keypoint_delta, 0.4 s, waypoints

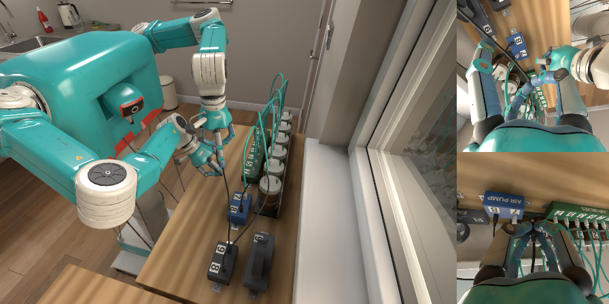R -51 545 533, 57 82 0, 62 -42 66, 13, tips 0 -11 123, 12 0 124, 0 16 123, -13 0 124. L -44 401 488, 2 100 -3, -99 1 -17, 0, tips 0 6 111, 75 0 122, 0 -6 111, -76 0 122. Base. Camera 672, -2 66 75, 100 4 0

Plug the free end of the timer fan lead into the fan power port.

R500500500508494509492506491t500514492i480500488m500482490r519500489 L500500500t500493494i501500500m500512491r500500500 B500500500
